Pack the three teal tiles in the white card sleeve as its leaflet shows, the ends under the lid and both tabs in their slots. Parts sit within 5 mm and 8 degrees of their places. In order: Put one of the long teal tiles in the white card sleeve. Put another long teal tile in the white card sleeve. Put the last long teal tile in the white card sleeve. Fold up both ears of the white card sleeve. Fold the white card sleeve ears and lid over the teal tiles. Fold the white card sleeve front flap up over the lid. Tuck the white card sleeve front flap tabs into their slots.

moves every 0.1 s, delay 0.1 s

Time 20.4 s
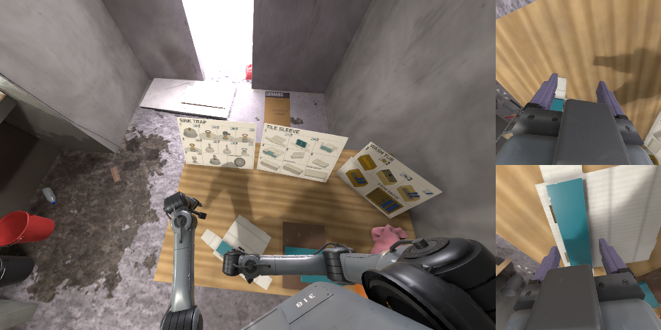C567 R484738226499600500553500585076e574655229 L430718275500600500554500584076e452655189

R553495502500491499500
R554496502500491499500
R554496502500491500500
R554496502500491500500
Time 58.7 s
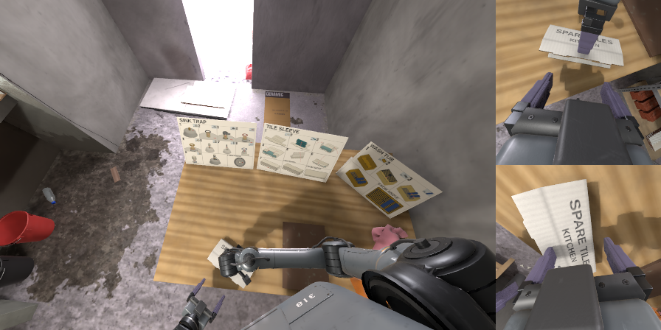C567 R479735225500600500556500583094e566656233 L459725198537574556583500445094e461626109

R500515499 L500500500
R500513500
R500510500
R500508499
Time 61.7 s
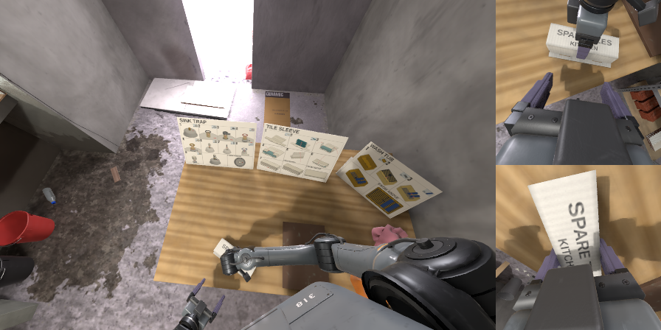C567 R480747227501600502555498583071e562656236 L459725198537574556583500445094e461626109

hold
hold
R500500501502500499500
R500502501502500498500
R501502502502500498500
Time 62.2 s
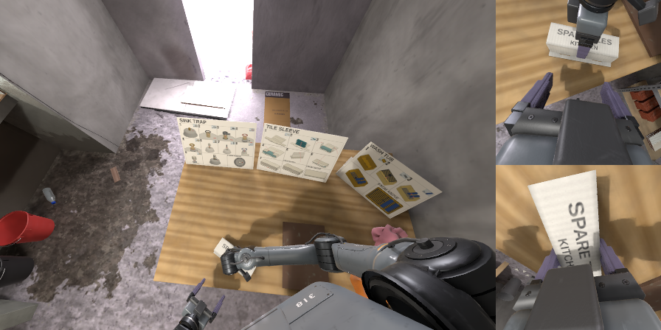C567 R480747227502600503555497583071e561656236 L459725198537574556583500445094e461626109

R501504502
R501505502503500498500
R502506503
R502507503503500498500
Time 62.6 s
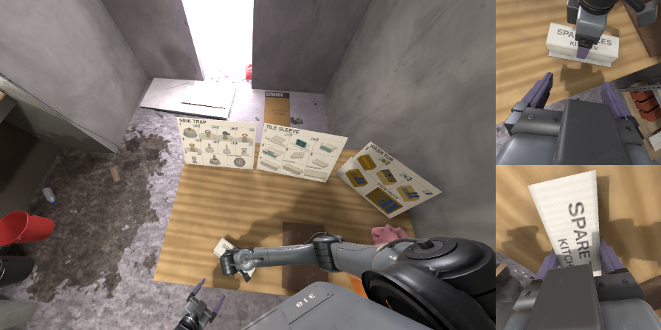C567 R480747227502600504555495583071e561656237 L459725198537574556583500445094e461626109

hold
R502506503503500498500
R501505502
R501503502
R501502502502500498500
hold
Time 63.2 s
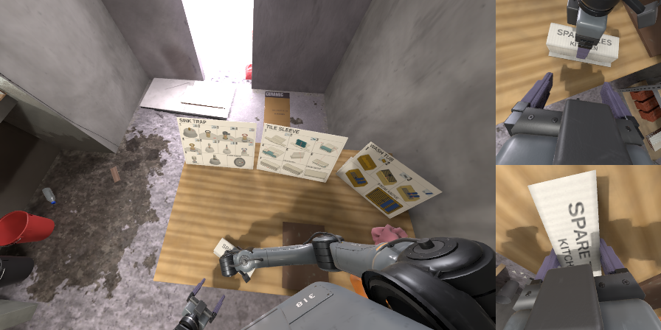C567 R480747227503600505555494583071e560656237 L459725198537574556583500445094e461626109

hold
R500500501500500500500
hold
hold
hold
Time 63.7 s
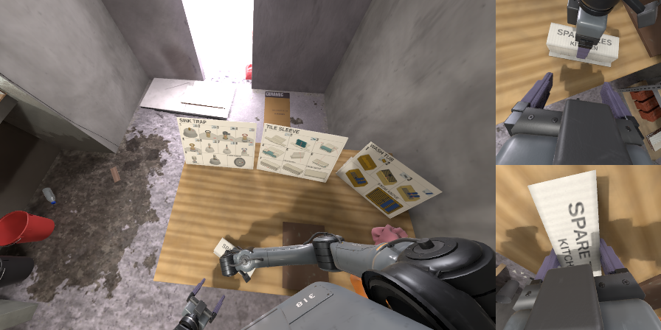C567 R480747227503600505555495583071e560656237 L459725198537574556583500445094e461626109

R500500500501500500523
hold
hold
hold
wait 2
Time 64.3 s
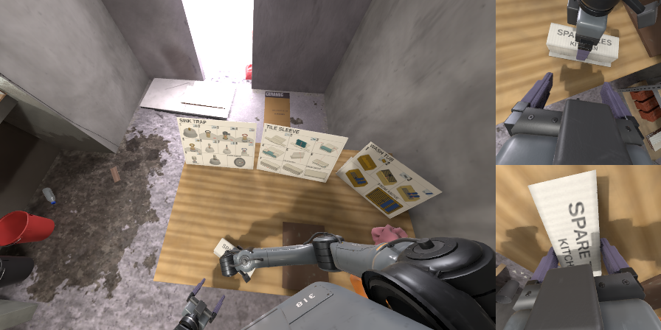C567 R480747227502600505555495583094e560656237 L459725198537574556583500445094e461626109

R500499501
R500491501501500499500
R501482500
R502473499499500500500
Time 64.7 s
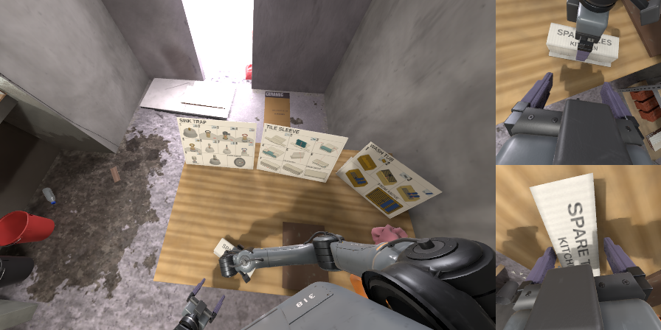C567 R480743227503600506555493583094e562656237 L459725198537574556583500445094e461626109

R504466498498500501500
R509463497498500501500
R515462495497500501500
R516468495497500502500
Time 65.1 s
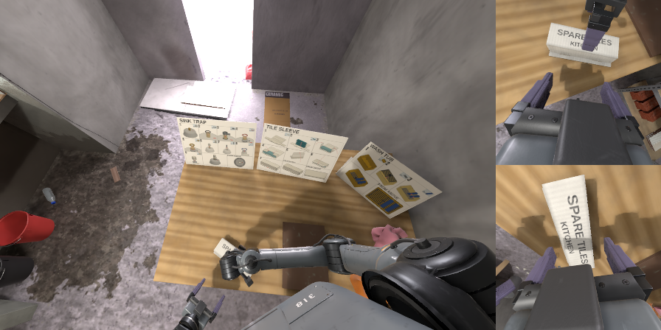C567 R485725225501600501555498583094e572656233 L459725198537574556583500445094e461626109

R513477496498500501500
R506488498499500500500
R501496499
R500500500
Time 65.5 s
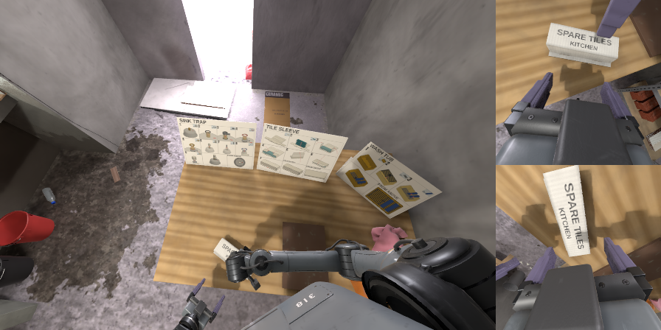C567 R487720225500600500555500583094e577655231 L459725198537574556583500445094e461626109

hold
hold
hold
hold
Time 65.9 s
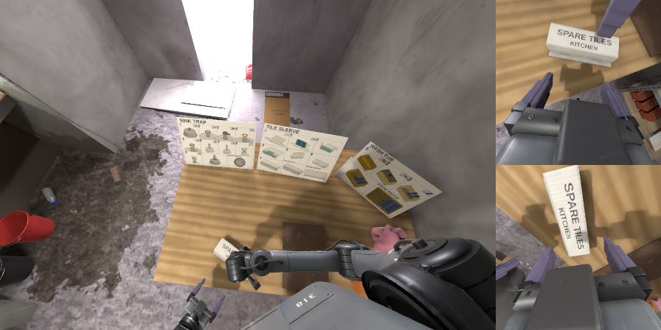C567 R487720225500600500555500583094e577655231 L459725198537574556583500445094e461626109

hold
hold
hold
hold
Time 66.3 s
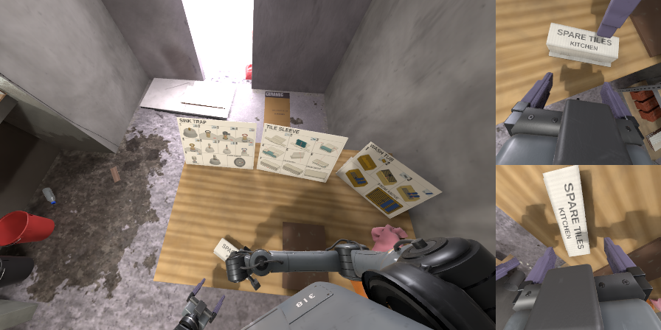C567 R487720225500600500555500583094e577655231 L459725198537574556583500445094e461626109

done
